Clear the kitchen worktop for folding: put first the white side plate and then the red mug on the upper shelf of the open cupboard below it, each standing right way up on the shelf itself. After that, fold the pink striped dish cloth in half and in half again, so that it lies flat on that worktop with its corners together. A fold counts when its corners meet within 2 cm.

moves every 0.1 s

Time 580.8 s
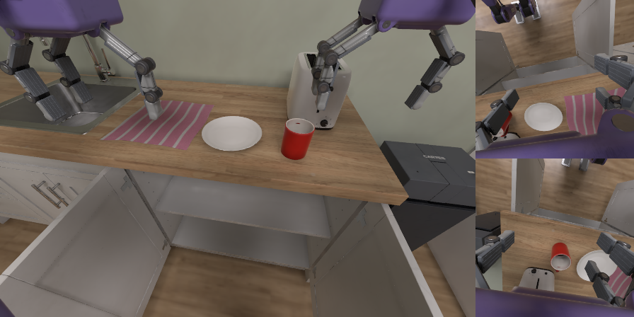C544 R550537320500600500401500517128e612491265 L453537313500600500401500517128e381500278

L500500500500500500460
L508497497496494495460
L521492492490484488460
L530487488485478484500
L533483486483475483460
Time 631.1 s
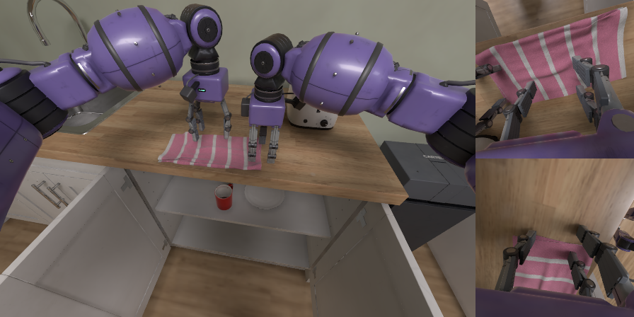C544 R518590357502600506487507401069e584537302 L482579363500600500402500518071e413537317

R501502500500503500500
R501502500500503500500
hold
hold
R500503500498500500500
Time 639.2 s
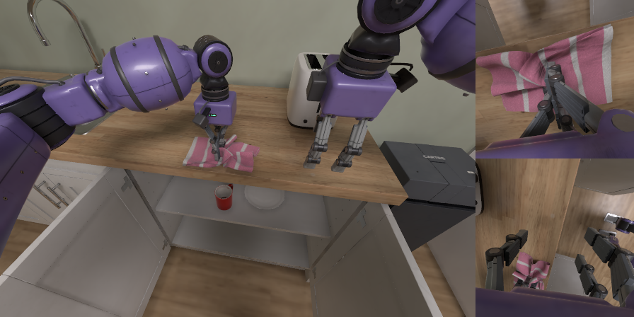C544 R545564328503598517483518403095e615523278 L487591356501600500401501515000e413543317

L498490500498500490500
L497485501498500486500
L497482501497500483500
L497479500497500481500
L498477501497500481500
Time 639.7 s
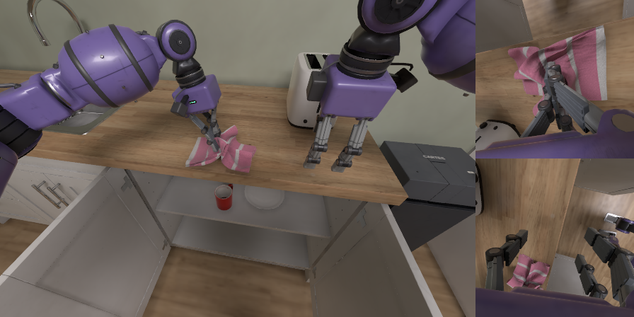C544 R545564328503598517483518403095e615523278 L485581356531595495406531514000e402543311

L498476501497500481500e481498487
L498475502497500481500
L498474503497500481500
L498475504497500482500
L500478507497500482500
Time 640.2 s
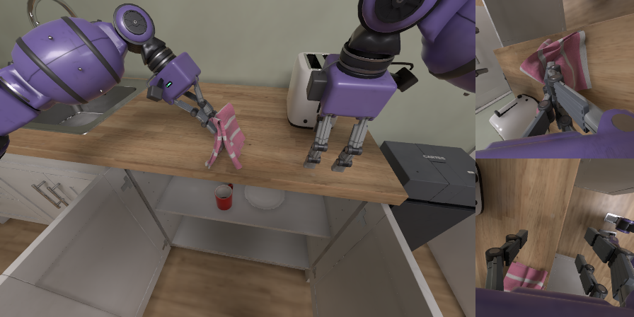C544 R545564328503598517483518403095e615523278 L484567358562578490423563512000e393544304

L500480511497500481500
L500482514497500481500
L499484516497500482500
L498487515497500485500
L498491512498500488500
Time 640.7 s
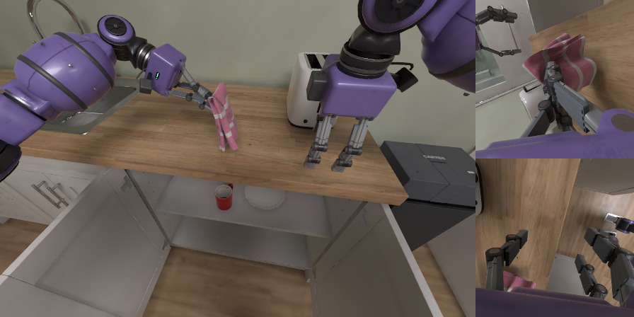C544 R545564328503598517483518403095e615523278 L484558366584553487448585508000e394551303

L499496507
L500499502500500498500
hold
hold
hold
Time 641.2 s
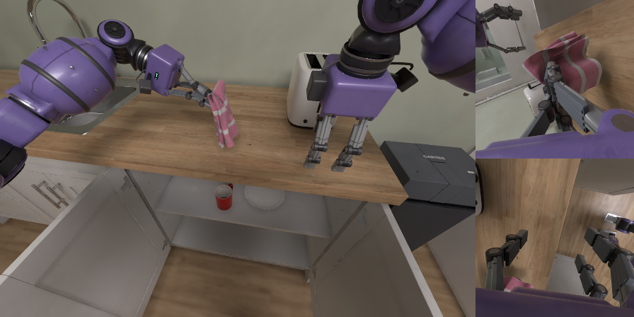C544 R545564328503598517483518403095e615523278 L484557367586550486451587508000e395553304

hold
hold
hold
hold
hold
